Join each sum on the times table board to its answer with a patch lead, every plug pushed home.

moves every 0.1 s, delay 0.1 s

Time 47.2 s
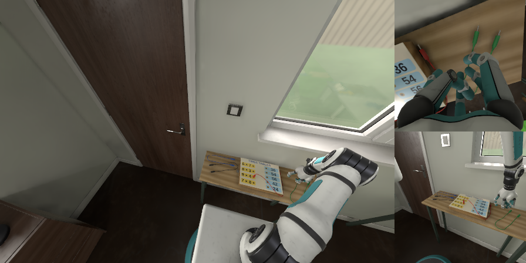C547 R687734350516598513504513401027t500528600i523492647m511515647r489515646l447483651e623596300

Rl484495498
Rl484495498
Rl486495497
Rl489496498
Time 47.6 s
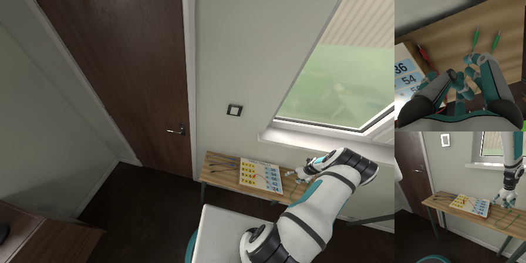C547 R687734350516598513504513401027t500528600i523492647m511515647r489515646l428477649e623596300

R499500499l492497498
R499502499l494498499
R499505499l495498499
R499510499l495499499
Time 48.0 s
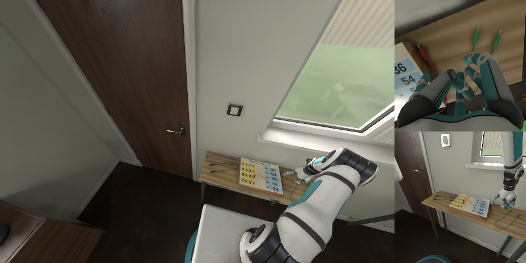C547 R687735350516598513504513401027t500528600i523492647m511515647r489515646l420474648e623597300

R499515500l495499499
R499517500l496499499
R498516500
R498510499
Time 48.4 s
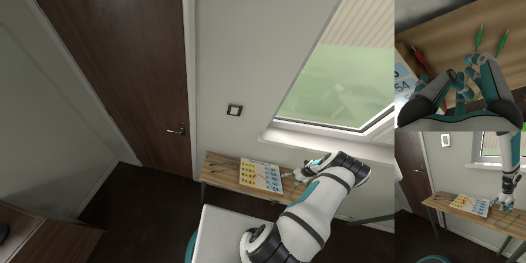C547 R687742350516598513504513401027t500528600i523492647m511515647r489515646l415473647e624603301

hold
hold
hold
R499502499
R499505500
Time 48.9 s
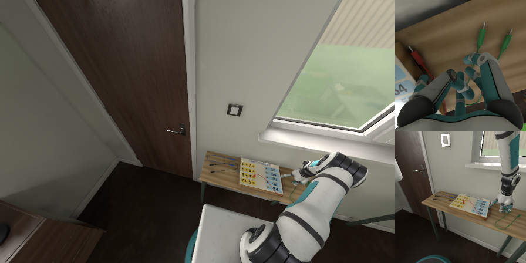C547 R687743350516598513504513401027t500528600i523492647m511515647r489515646l415472646e624605301

R499506500
R499504500
hold
R500500499
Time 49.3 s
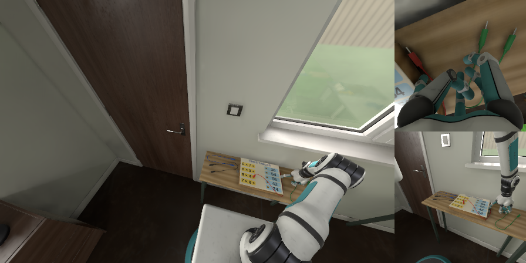C547 R686746350516598513504513401027t500528600i523492647m511515647r489515646l415472646e624607301

R503499498500500499500
R506498498500500498500
R511496497499500496500
R514495497499501495500
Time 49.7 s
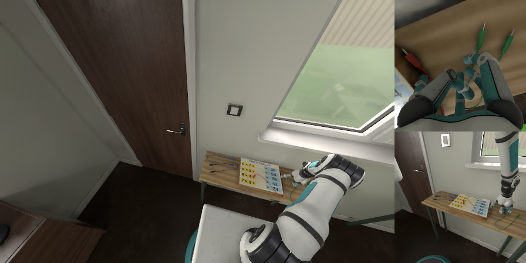C547 R689746350518597513505512401027t500528600i523492647m511515647r489515646l414472646e625607301

R516495497499501495500
R516495496498501494500
R513495497498501495500
R509495498
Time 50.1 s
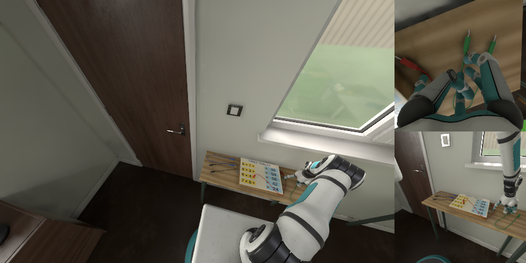C547 R696744348526596510504509401027t500528600i523492647m511515647r489515646l414472646e625608301

R503493499500500498500
R498490500
R496482500
R496477498
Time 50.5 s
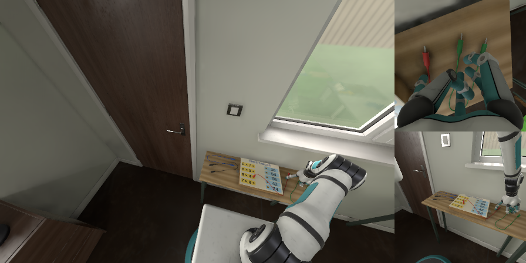C547 R697741348528596510504509401027t500528600i523492647m511515647r489515646l414472646e625604300

R497482498
hold
hold
hold
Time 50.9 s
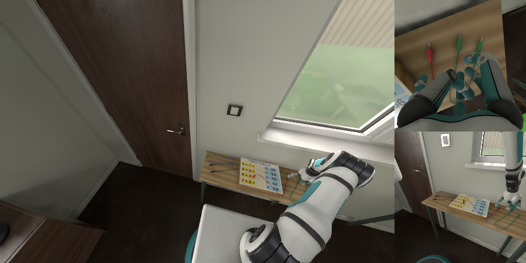C547 R697736348528596510504509401027t500528600i523492647m511515647r489515646l414472646e624600300

Rl502501500
Rl514504504
Rl516505505
Rl516505504
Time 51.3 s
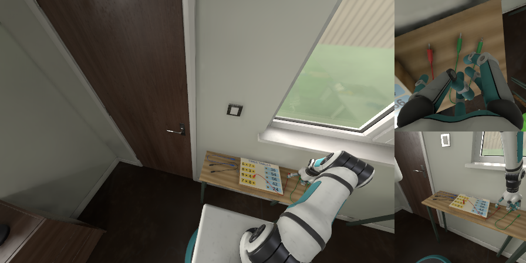C547 R697736348528596510504509401027t500528600i523492647m511515647r489515646l421475648e624600300

Rl517505503
Rl517505502
Rl517505501
Rl516506500
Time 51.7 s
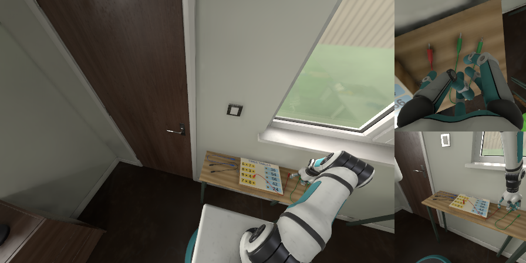C547 R697736348528596510504509401027t500528600i523492647m511515647r489515646l441481652e624600300

Rl516506499
Rl516506498
Rl516505497
Rl516505496
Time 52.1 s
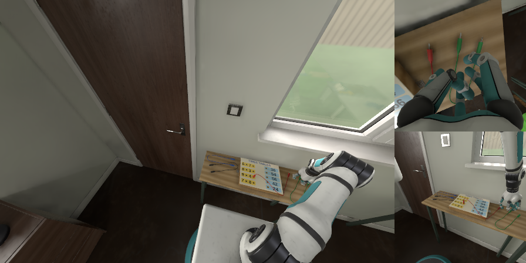C547 R697736348528596510504509401027t500528600i523492647m511515647r489515646l460487651e624600300

R499497500l514504496
R499490500499497500500
R498483500498492499500
R497483500495481497500
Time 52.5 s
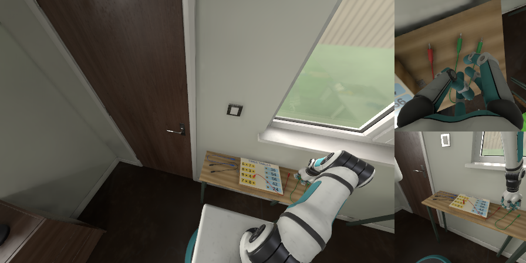C547 R696733348528596510508508401027t500528600i523492647m511515647r489515646l475492647e623597300

R496488500492470495500
R496491501491464495500
R496493501490463495500
R497493500490464494500
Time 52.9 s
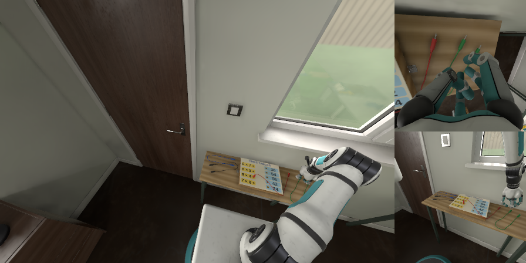C547 R695729349529595512550495414027t500528600i523492647m511515647r489515646l476492647e622593299

R496495500489464494500
R497495500489464494500
R497495501489464494500
R496496500489464494500
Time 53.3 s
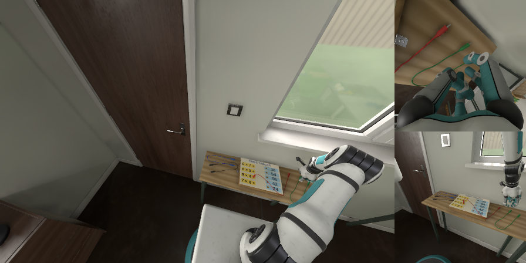C547 R694727349531594513586478454027t500528600i523492647m511515647r489515646l476492647e621591300

R496497500489464494500
R497497500490464494500
R497497500490464494500
R496497500489464493500
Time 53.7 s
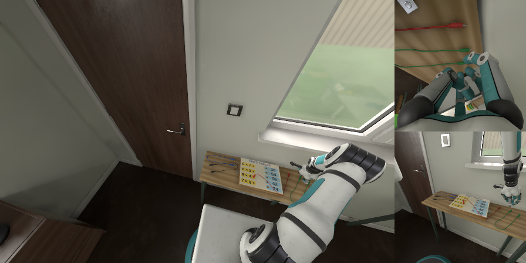C547 R693726350532594515594467508027t500528600i523492647m511515647r489515646l476492647e621589299

R496497501489464493500
R496497500490464492500
R496498500491465491500
R496499500497471489500
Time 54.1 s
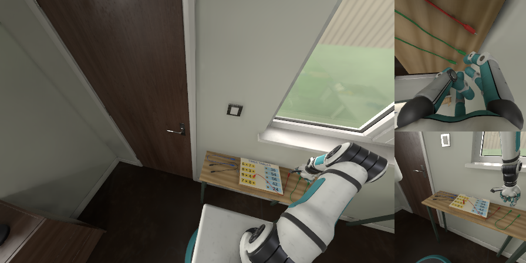C547 R692725350534592518571462560027t500528600i523492647m511515647r489515646l476492647e620587299

R495499500504476488500
R495499499505476487500
R495500499502474484500
R495501500496471483500
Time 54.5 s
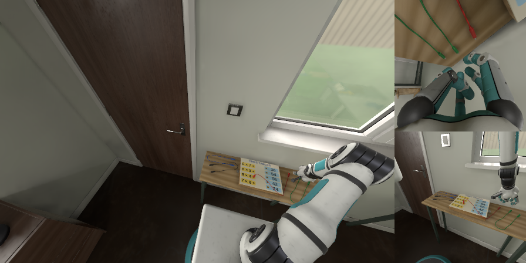C547 R691725351540585535535451580027t500528600i523492647m511515647r489515646l476492647e621586297

R496500500490469483500
R497500501487469484500
R496500500486469484500
R496501500486469483500
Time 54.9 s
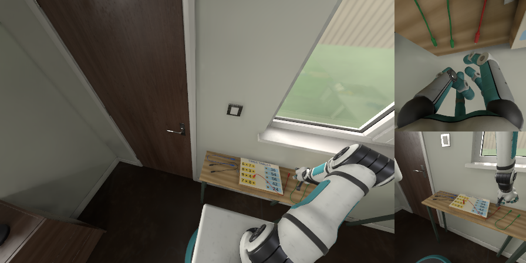C547 R689726352543580542484461591027t500528600i523492647m511515647r489515646l476492647e622586296

R497501500486469483500
R497501500485470483500
R497501501485470483500
R496502501485469483500
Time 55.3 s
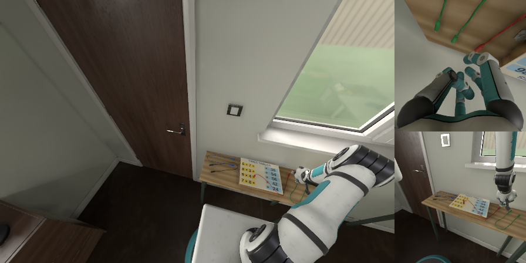C547 R688726352543579544438490578027t500528600i523492647m511515647r489515646l476492647e622587296

R496502500486469483500
R496502500486470483500
R497502500486470482500
R497503501485470482500
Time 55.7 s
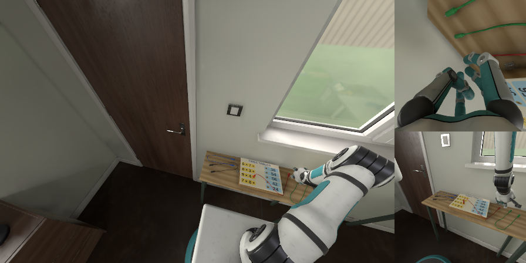C547 R687728353542578547412523541027t500528600i523492647m511515647r489515646l476492647e623588296

R497504500486472483500
R497502500491482489500
R498500499497493496500
hold
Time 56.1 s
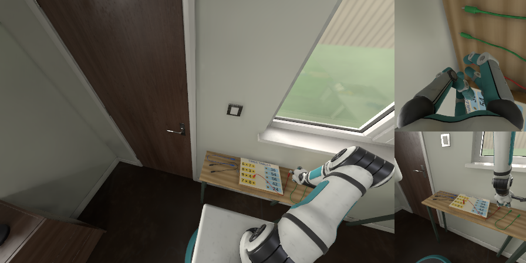C547 R686729353542577548411545505027t500528600i523492647m511515647r489515646l476492647e623589297

R500498499500500500500
hold
R499499500500499499500
R498502500495489493500
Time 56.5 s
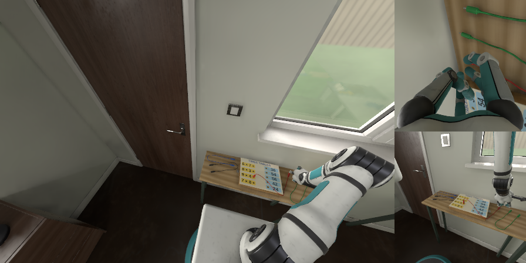C547 R686729353542577548411545505027t500528600i523492647m511515647r489515646l476492647e623589297

R497504500489477486500
R497505500486471482500
R496507500486470482500
R496510500486472482500
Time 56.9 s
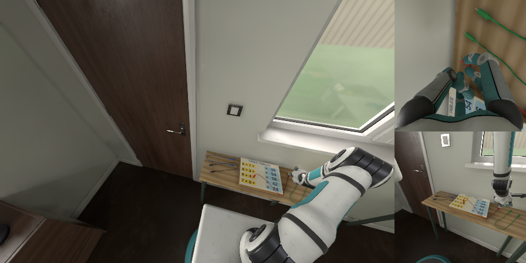C547 R685731353541577549427560468027t500528600i523492647m511515647r489515646l476492647e624592297

R497512500488475484500
R497514501492484490500
R498515500497494497500
R498511500
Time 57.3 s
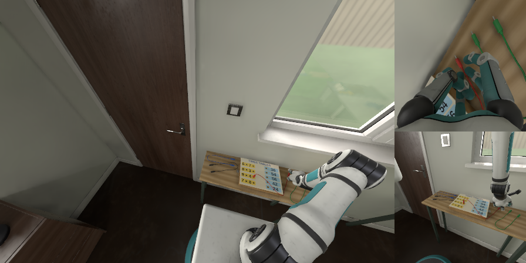C547 R684737354540577550452564440027t500528600i523492647m511515647r489515646l476492647e625597298

R499505499500500500500
hold
hold
hold
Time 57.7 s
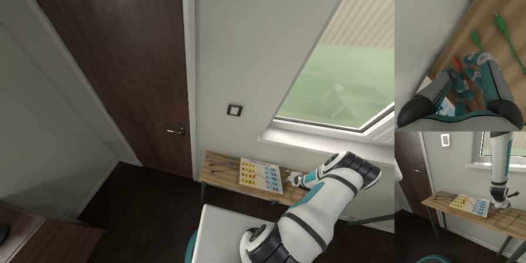C547 R684740354540577550452564440027t500528600i523492647m511515647r489515646l476492647e625598298

R499501505
R499503510501499500500
R499506511500498500500
R499507509
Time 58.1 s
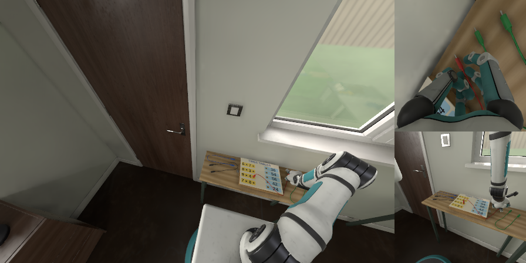C547 R684741357539577551453564440027t500528600i523492647m511515647r489515646l476492647e625601300

R499509506
R499509504
R499508502
R499507500
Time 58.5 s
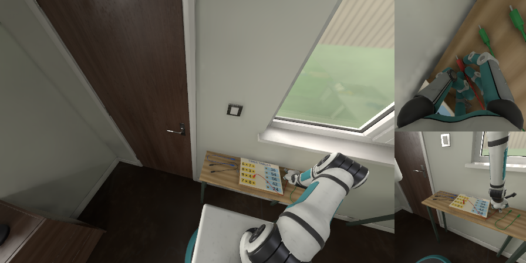C547 R684746360539577551453564439027t500528600i523492647m511515647r489515646l476492647e624605301

R499506499
R500504499
R499502499
Rm501502501r501502501
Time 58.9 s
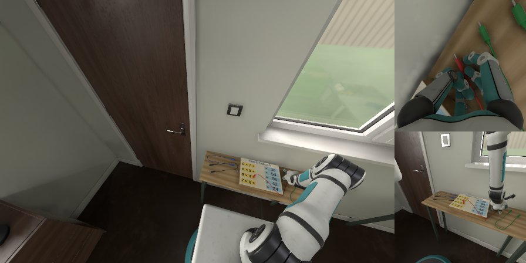C547 R684748360539577551453564439025t500528600i523492647m510513646r489513646l476492647e625607301

Rm501504502r501504502
Rm502506503r501506503
Rm494495500r506496500
Rm492492496r508492496
hold
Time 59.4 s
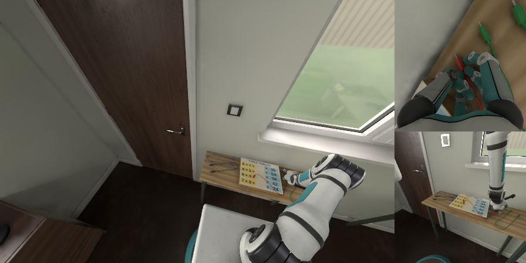C547 R684748360539577551453564439021t500528600i523492647m509510647r491511647l476492647e625607301

R500500500m494497497r506497497
Rm495501499r506500499
hold
hold
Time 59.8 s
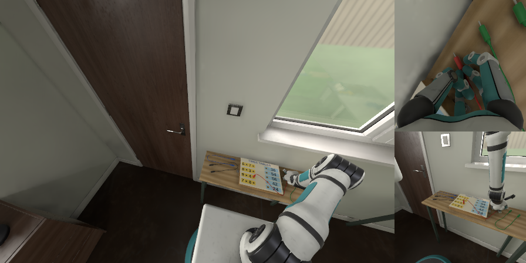C547 R684748360539577551453564439020t500528600i523492647m509509646r491509646l476492647e625608301

hold
hold
hold
Rm489490491r510489491
hold
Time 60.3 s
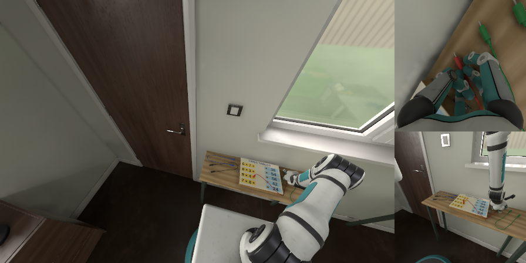C547 R684748360539577551453564439018t500528600i523492647m509508646r492508646l476492647e625608301

Rm490492492r510491492
Rm491498497r509499497
Rm491501498r508501498
hold
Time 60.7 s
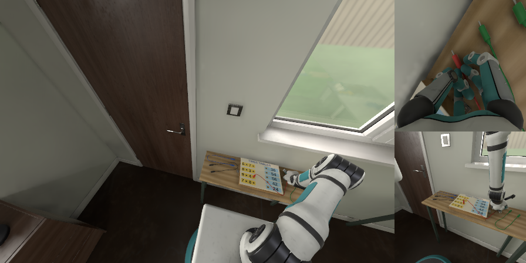C547 R684748360539577551453564439015t500528600i523492647m509503644r492503644l476492647e625608301

hold
hold
hold
R499497499
R499494499
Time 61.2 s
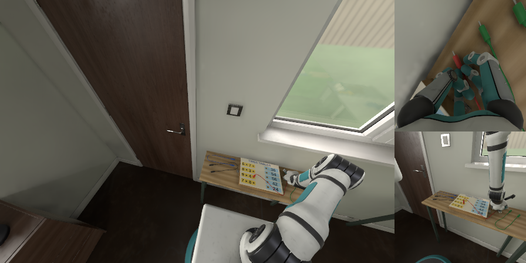C547 R684748360539577551453564439015t500528600i523492647m508504644r491503644l476492647e625607301

R499490499
R499487499
R497480494
R494473489500501501500
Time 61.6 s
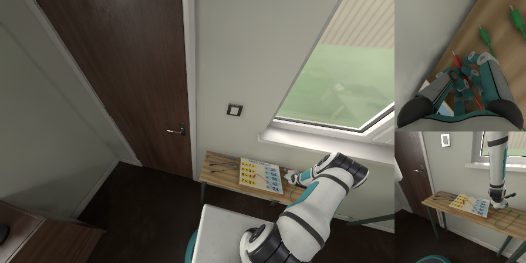C547 R683742359539577551453564439015t500528600i523492647m508504644r491503644l476492647e624602300

R489466486498505504500
R484462486496509506500
R479463490494511508500
R477468493492510509500
